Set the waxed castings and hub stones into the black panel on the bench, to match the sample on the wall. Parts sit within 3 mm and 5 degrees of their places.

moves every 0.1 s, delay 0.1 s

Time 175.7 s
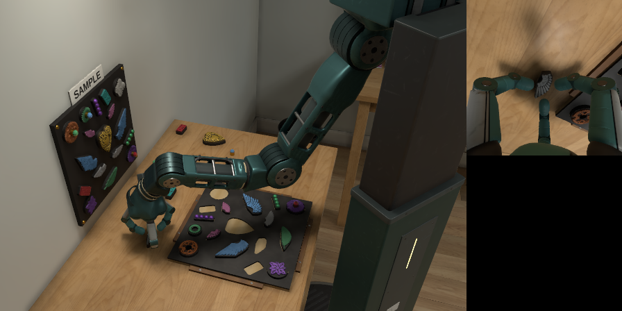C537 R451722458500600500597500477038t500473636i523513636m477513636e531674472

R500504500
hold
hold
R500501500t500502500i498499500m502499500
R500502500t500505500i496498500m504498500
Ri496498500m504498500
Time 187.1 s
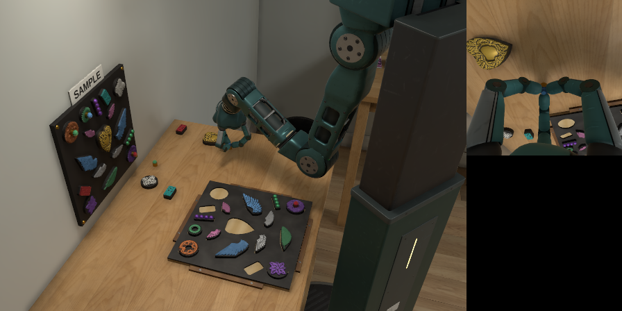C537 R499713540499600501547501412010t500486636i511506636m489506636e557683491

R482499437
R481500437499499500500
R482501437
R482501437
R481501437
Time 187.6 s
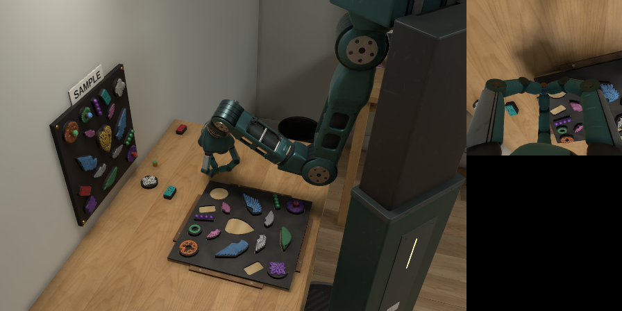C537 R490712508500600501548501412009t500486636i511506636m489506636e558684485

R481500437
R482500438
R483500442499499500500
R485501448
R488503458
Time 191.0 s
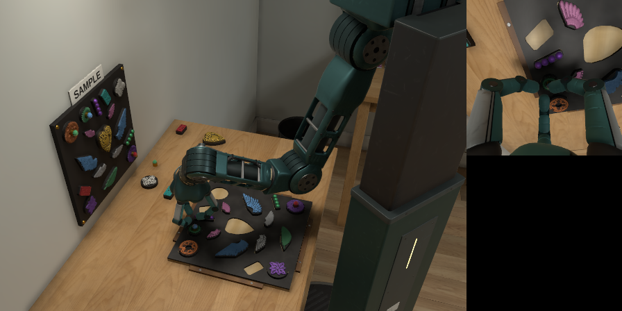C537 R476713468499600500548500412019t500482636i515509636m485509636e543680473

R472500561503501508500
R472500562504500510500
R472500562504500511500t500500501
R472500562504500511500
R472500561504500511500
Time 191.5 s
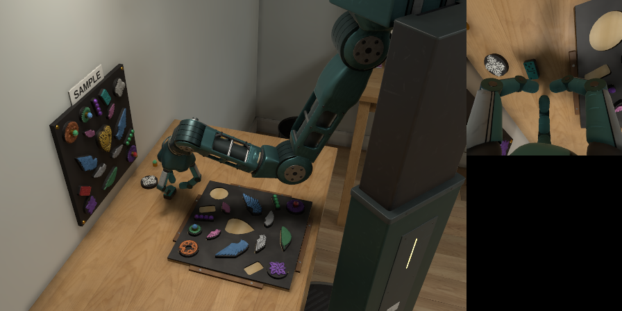C537 R461712498486599504547510412021t500481636i516509637m484509636e540679482

R471500560504500510500
R473501557503501508500
R476502551502501506500
R482507539
R487511527501500503500
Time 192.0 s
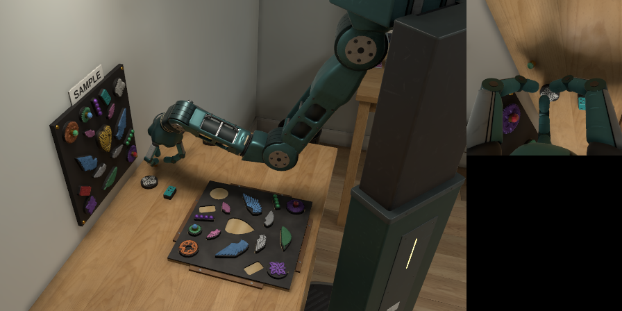C537 R447712527472596508544520413021t500481637i516509637m484509636e533676492

R493512514
R497509505
R499505500
hold
hold
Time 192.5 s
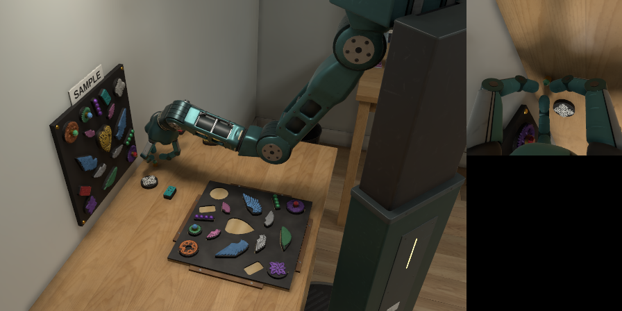C537 R443717534470595509544522413021t500481637i516509637m484509636e531674495

hold
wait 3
R498504500
R496509501
R495512501
R497512500
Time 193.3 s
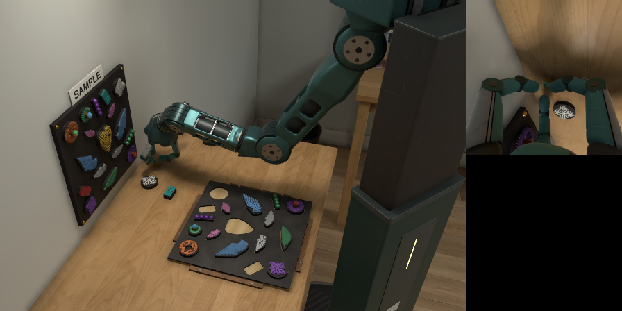C537 R442718534470595509543522413021t500481637i516509637m484509636e530674495

R499510500
R500507500
hold
R500501500
hold
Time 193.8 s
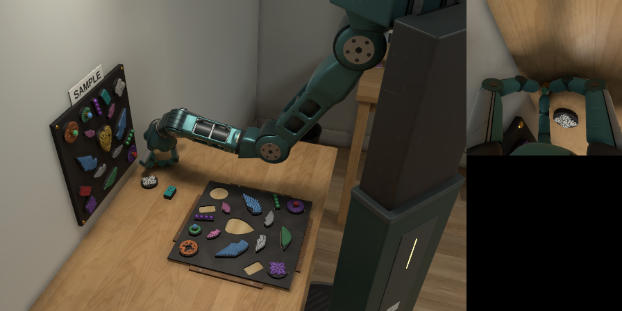C537 R441723535470595509544522413021t500481637i516509637m484509636e530673495

hold
Rt500505500i496497500m504498500
R500499500
R500500500t500505500i495497500m504498500
R500501500t500505500i495497500m504498500
R500502500t500502500i499500500m502499500
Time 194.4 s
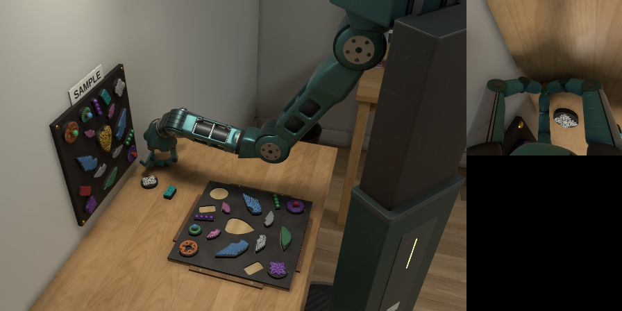C537 R441723535470595509544522413012t500487637i512507637m487507637e530673495

Rt500501498i497498497m503499498
R502502499t500503497i494497495m505497496
R505502498t500504496i492496494m507496495
R510501497t500504497i494496495m506497496
R514502496i494496495
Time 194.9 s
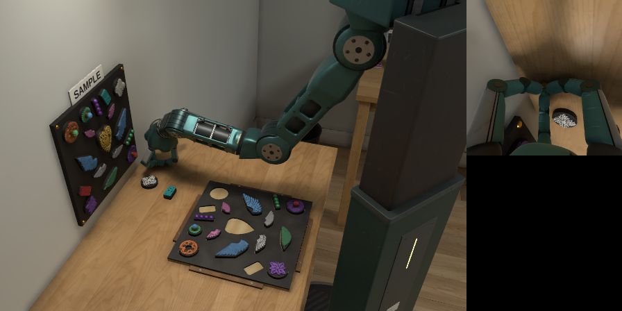C537 R442723534470595509543522413010t500487636i511506636m488507636e530674495

R516502495
R517502495i494497496m507496495
R517502495
R516502495
R512502496
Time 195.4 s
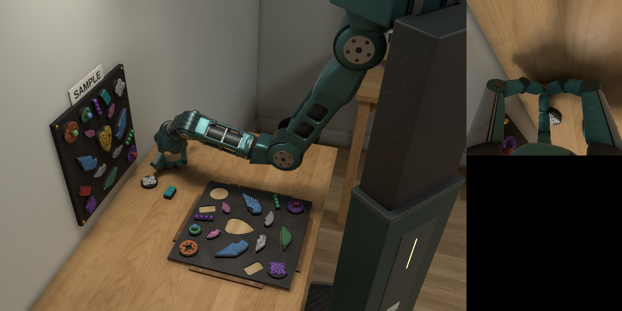C537 R450723532469595509543523413010t500487636i511506636m488507636e538678493

R508502497
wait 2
R501502500
hold
Rt500503498i496498497m505497496
Rt500501499i499499499m502499499
R501501500t500499500i501500500m499500500
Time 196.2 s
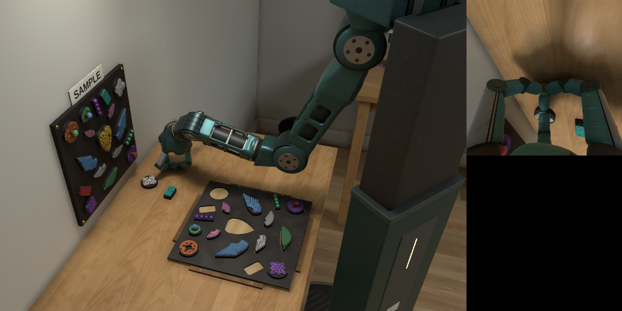C537 R453723531470595509543522413010t500487636i511506636m488507636e541679492

Rt500499500i501501500m499501500
R501500500t500498500i502501500m498501500
R500493500t500497500i503502500m498501500
R500486500500499499500t500496500i503502500m497502500
R499485500501492495500i503502500
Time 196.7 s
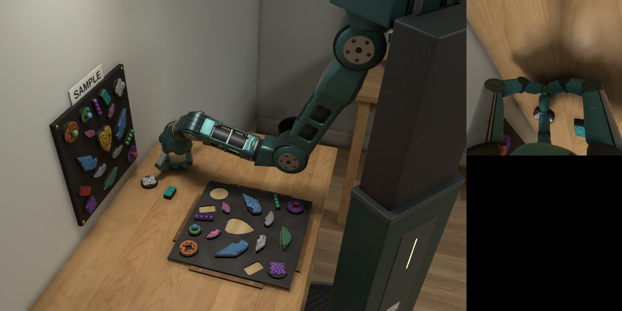C537 R453722531470595509544522413014t500484636i513507636m486508636e541679492

R500490501502484490500
R499495501500478484500t500499501i502501501
R499498501498476481500
R499499500497478483500
R500500500497482488500
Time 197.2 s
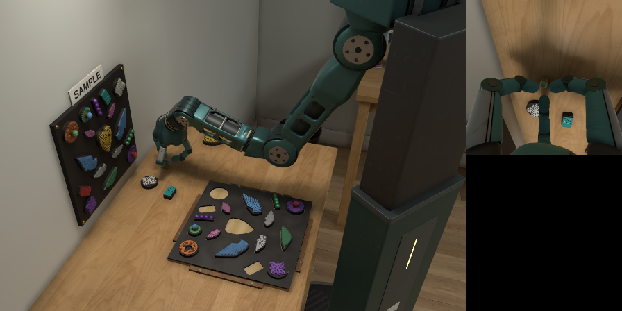C537 R453718531488599504569511429021t500481636i516509636m484509636e534675495

R501499500498487493500
R501499500499492497500
hold
R500500500500499500500
hold
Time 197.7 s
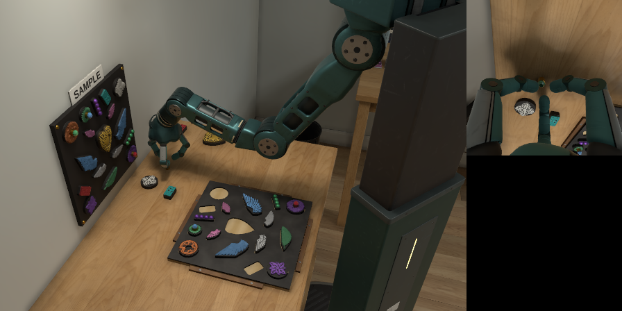C537 R454718531500600500583500444021t500481637i516509636m484509636e529673498

hold
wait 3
R498508500
R495515500
R495515500
R498510500
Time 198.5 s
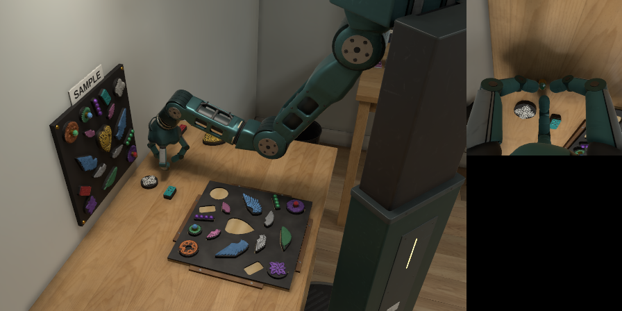C537 R453721531500600500583500444021t500481637i516509636m484509636e529672498

hold
hold
R500500500
hold
Rt500503500i498499500m502499500
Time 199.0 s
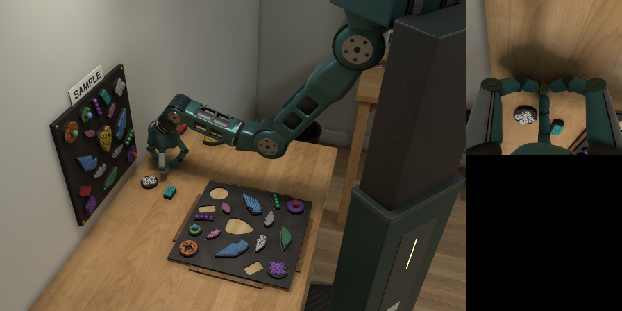C537 R452723531500600500583500444021t500481637i516509636m484509636e529672498

R500499500t500505500i496497500m504498500
Rt500505500
Rt500504500i496497500m504498500
Rt500504500i496497500m504498500
R500501500t500499500i499500500m502499500
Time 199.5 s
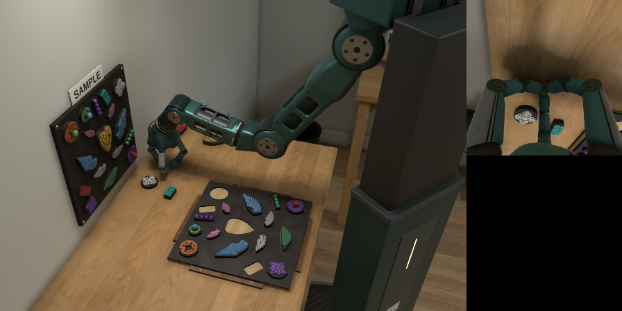C537 R452723531500600500583500444012t500486637i512507637m487507636e529672498

Rt500501498i497498497m503499498
R500501500t500504497i494497495m505497496
Rt500506496i492495494m507496494
Ri493496495
R500499500
R500492500
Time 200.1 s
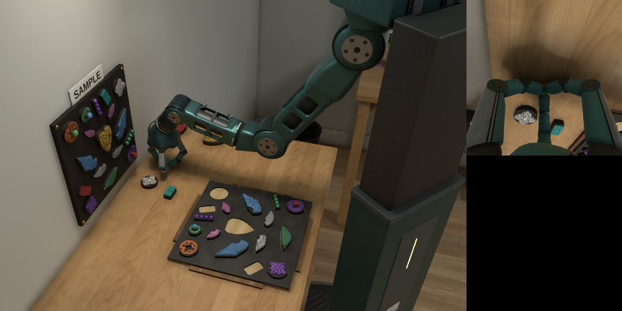C537 R452723531500600500583500444010t500487636i511507636m489507636e529672498

R500483499
R501473494
R504468485500501500500
R509475466500502500500
R514486448500503500500
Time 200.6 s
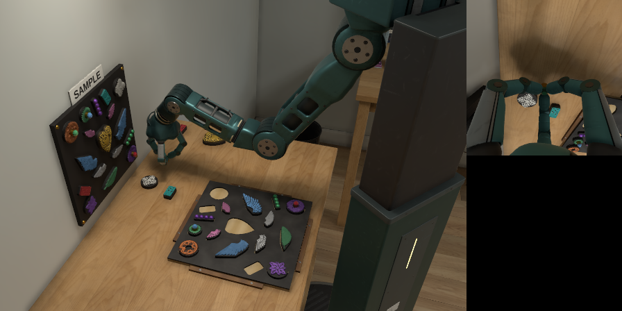C537 R453712527499600500583501444010t500487636i511507636m489507636e528672497

R517495437500503499500
R517498435500504499500
R517500435499504499500
R517501436499504499500
R517501436499504499500
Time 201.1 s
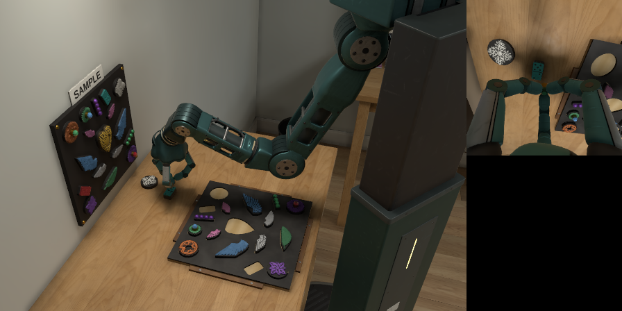C537 R462710495499600500579501439010t500487636i511507636m489507636e536678485

R517500436500504500500
R517500436500503500500
R516500437499503499500
R515501442499503499500
R513503448499503499500
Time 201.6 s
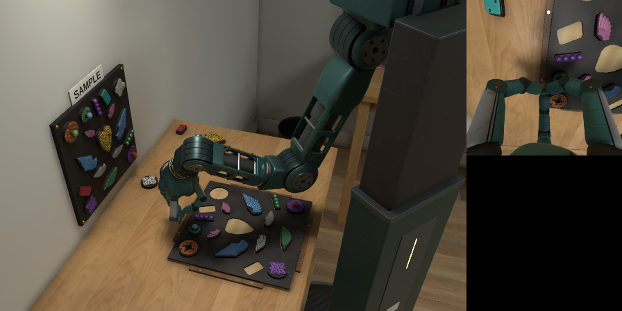C537 R471710463500600500575500434010t500487636i511507636m489507636e541679473

R510508460
R507512472500502500500
R504513486500501500500
R502510496
R501506500
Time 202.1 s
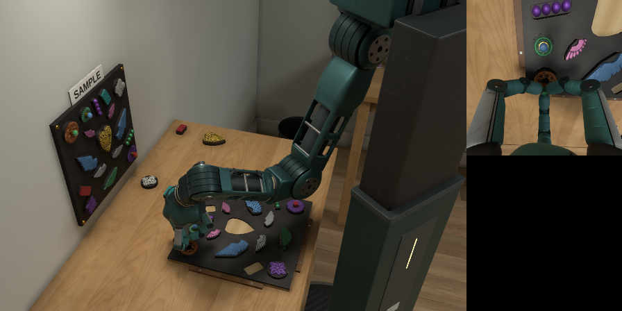C537 R475714447500600501573501431010t500487636i511507636m489507636e542678466

hold
hold
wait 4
R500504500
R501507499
R501509499t500504498i493495495
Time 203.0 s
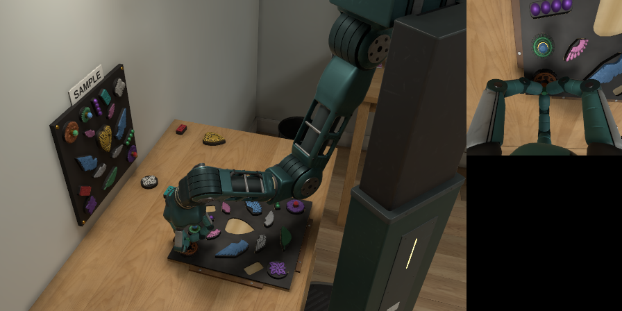C537 R475716447500600500573500431010t500487636i511507636m489507636e543678467

R500507500
R500506500
R500505500
hold
hold
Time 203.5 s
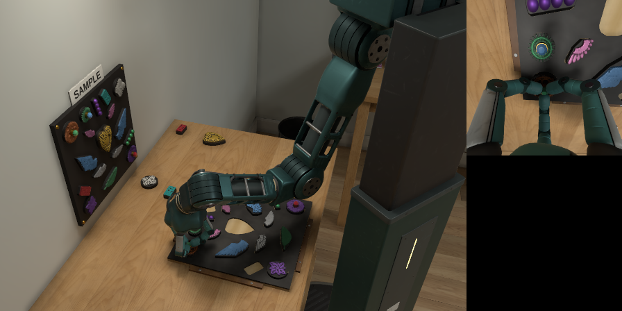C537 R476720447500600500573500431010t500487636i511506636m489507636e544679467

hold
Rt500502499i496498498m504498498
R500501500t500500499i499500500m501500500
Rt500499500i501500500m499500500
R500499500t500498500i502501500m498501500
R500492500t500498500i502501500m498501500
R499484500499502500500t500497500i503502500m497502500
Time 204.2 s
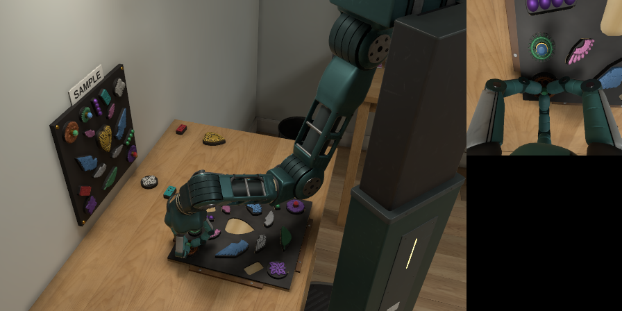C537 R476720447500600500573500431012t500486636i512507636m487507636e544679467

R494480501498511503500t500492500i507504500m493504500
R487480502495521506500t500489501i509505500m491505500
R477485500491531511500
R467489498487538514500t500496500
R461492496483539517500i502501500
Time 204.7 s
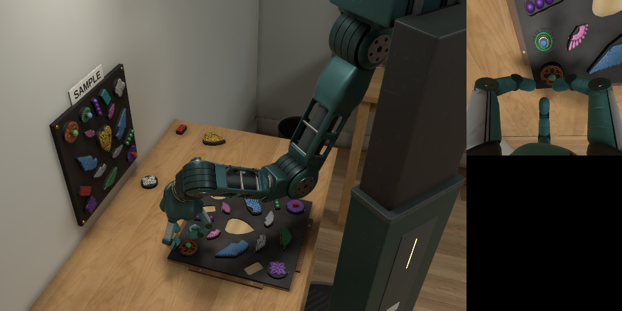C537 R470711447490599494552500415033t500475637i521512636m479512636e539677466

R457491495479538519500
R455492495476535520500
R456492496475534520500
R463493502474535515500
R473495510473536509500
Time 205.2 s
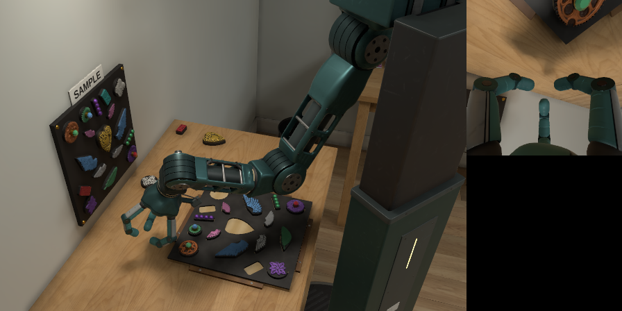C537 R447707444451584477494471405036t500473636i523513636m477513636e532674466

R482497517473537502500
R488499521474538498500
R491499523474538495500
R492500524473539494500
R491499525473538495500
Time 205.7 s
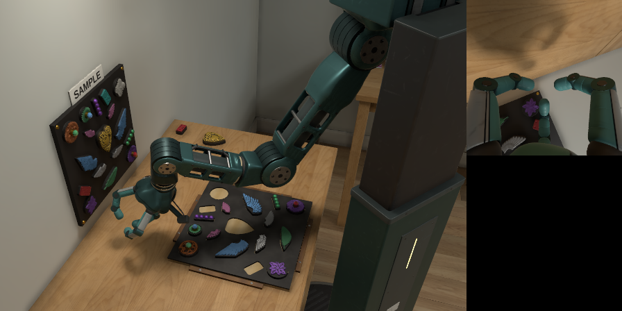C537 R437705452433572481444434449036t500474636i523513636m477513636e527672471

R491500526473538495500
R492500527473538496500
R492500528474539496500
R494501530474539495500
R496501532475539493500
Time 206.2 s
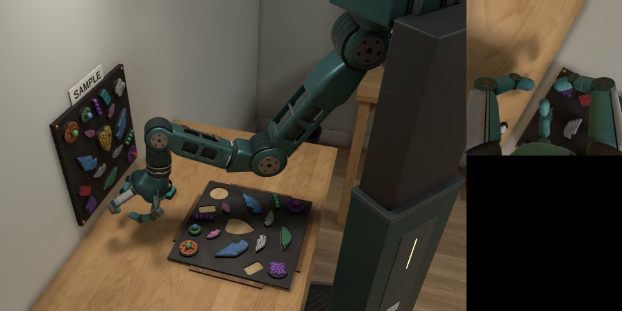C537 R433705466431572494430435528036t500474636i523513636m477513636e523671479

R501502533476538491500
R507503533477539488500
R514504532478539484500
R521505531480538481500
R530506530483536478500
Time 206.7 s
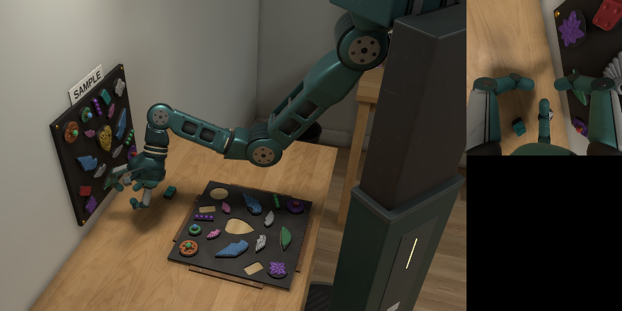C537 R435707482447585506464471589036t500474636i523513636m477513636e522670488

R537509528485534474500
R541509524488531473500
R539510521490526474500
R527516518494518482500
R512520515497511491500
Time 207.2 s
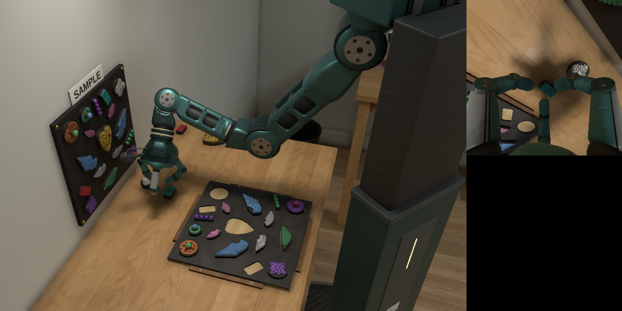C537 R454711496491600502514499599036t500474636i523513636m477513636e523670496

R503519509499506497500
R500512504500502499500
R500506500
hold
hold
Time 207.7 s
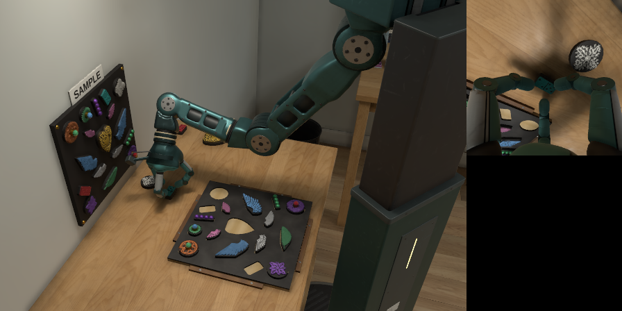C537 R457719500500600500525500597036t500474636i523513636m477513636e524670498

hold
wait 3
R500507499500501500500
R500513499
R500513499500501500500
R500508500
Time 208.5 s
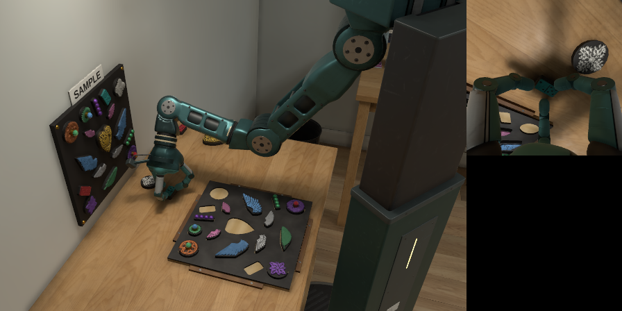C537 R457721500500600500525500597036t500474636i523513636m477513636e524670497

R500504500
R500502500
hold
hold
R500500500t500504500i498499500m502499500
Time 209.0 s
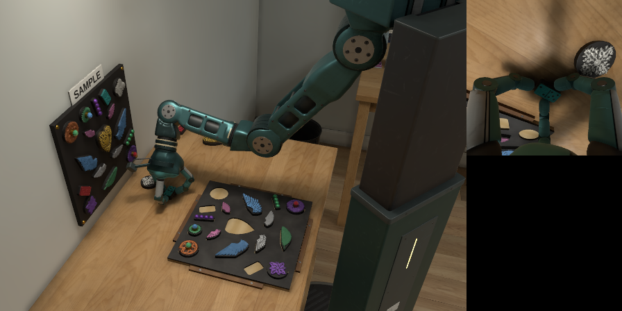C537 R457724500500600500526500597036t500474636i523513636m477513636e525670497

R500501500t500506500i496497500m504498500
hold
R500501500t500503500i496497500m504498500
Rt500503500i496497500m504498500
Rt500498500i499500500m501500500
Rt500500498i496498497m504498497
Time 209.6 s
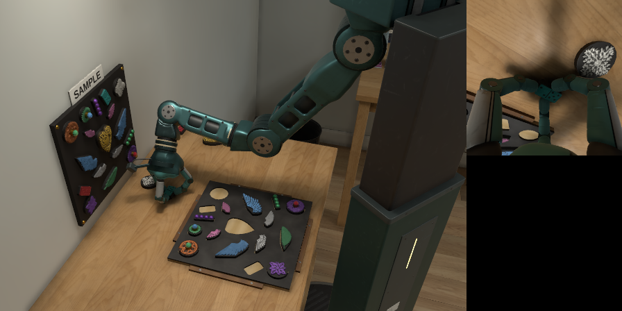C537 R457724500499600500526500597027t500479637i519511637m481511637e525670497

Rt500502497i493496495m507496495
Rt500505497i491495494m508495494
R500499500m508495495
R500492500t500503499
R501483500500501500500
R504472498500505500500
R510467494500512500500
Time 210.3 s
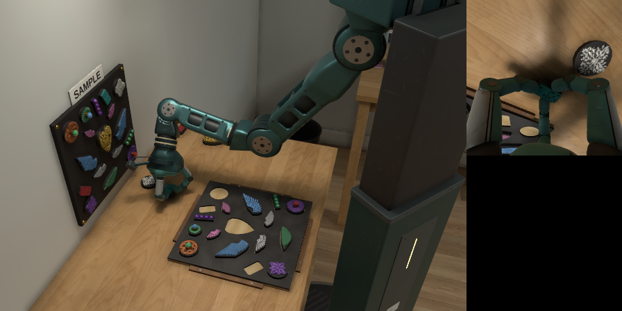C537 R457721500499600500526500597026t500481635i519511637m481511637e525670497

R521474486500525500500
R532486480500537499500
R538495476500544499500
R538499475500544500500t500502499
R535502477500541500500
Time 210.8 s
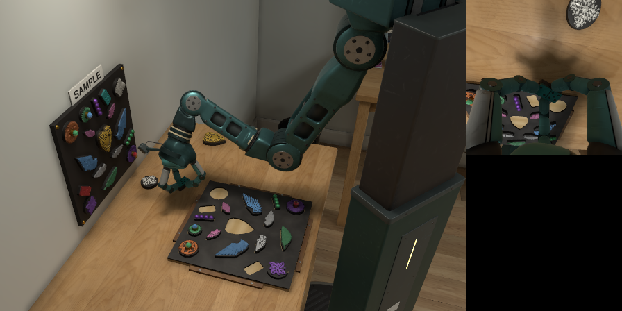C537 R469710493500600500568500573026t500481635i519511637m481511636e540679491

R531504480500537500500
R523511486500528500500
R516517490500519500500m509496495
R508517495500509500500
R503513498500503500500i491496494m509496495
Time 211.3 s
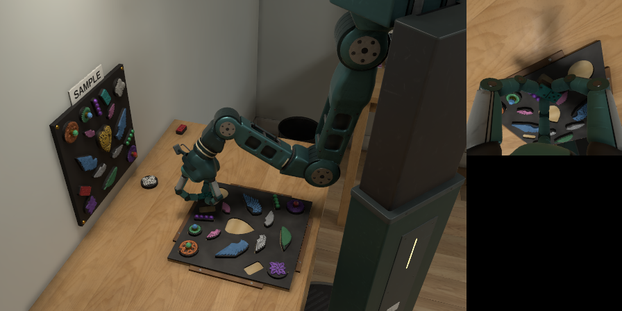C537 R483714484499600500597500525026t500481635i519511637m481511637e560684484

Ri491496494m509496495
R500502500i491496494m509496495
Rm509496495
Rm509496495
Rm509496495
Rm509496495
Ri491496495m509496495
Ri491496495m509496495
Ri491496494m509496494
Ri491496494m509496494
